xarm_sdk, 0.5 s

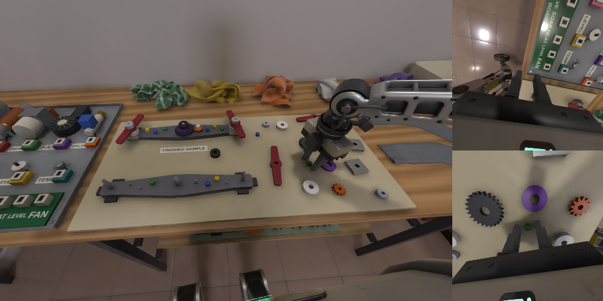R 373 -306 867, 0 0 -100, -98 -18 0, 30. L 301 429 1014, 0 0 -100, 100 -10 0, 24. Base. Head -10 49. Camera 116 -13 1269, 64 -11 -76, -17 -99 0
right.set_servo_cartesian([372.9, -305.7, 866.9, 180.0, 0.1, -79.5])
right.set_gripper_position(233)
left.set_servo_cartesian([300.7, 429.3, 1014.2, -179.9, 0.0, 84.3])
left.set_gripper_position(186)
base.move(0.0, 0.0, 0.0)
head.move(-9.7, 49.4)

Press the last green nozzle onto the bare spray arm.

right.set_servo_cartesian([372.8, -305.9, 866.6, 180.0, 0.1, -79.6])
right.set_gripper_position(1)
left.set_servo_cartesian([300.5, 429.2, 1014.1, -179.9, 0.0, 84.3])
head.move(-9.6, 49.4)
